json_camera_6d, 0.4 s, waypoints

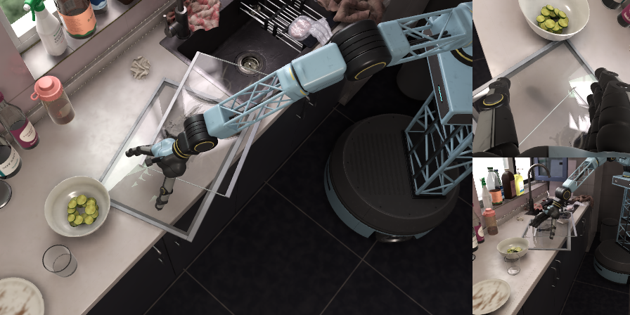R -267 60 1493, -62 45 65, -41 -88 23, 152, tips 0 -93 176, 30 90 178, 0 90 178, -30 90 178. Camera 2289, 3 -44 -90
{"arm": {"position": [-0.267, 0.060, 1.493], "rotation": [-0.675, 0.120, -0.728, -0.407, -0.883, 0.233], "gripper": 0.152, "thumb": [0.000, -0.093, 0.176], "index": [0.030, 0.090, 0.178], "middle": [0.000, 0.090, 0.178], "ring": [-0.030, 0.090, 0.178]}}

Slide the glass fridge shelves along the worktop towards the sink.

{"arm": {"position": [-0.306, -0.005, 1.524], "rotation": [-0.606, 0.121, -0.786, -0.554, -0.774, 0.308], "gripper": 0.152, "thumb": [0.000, -0.092, 0.176], "index": [0.030, 0.090, 0.178], "middle": [0.000, 0.090, 0.178], "ring": [-0.030, 0.090, 0.178]}}
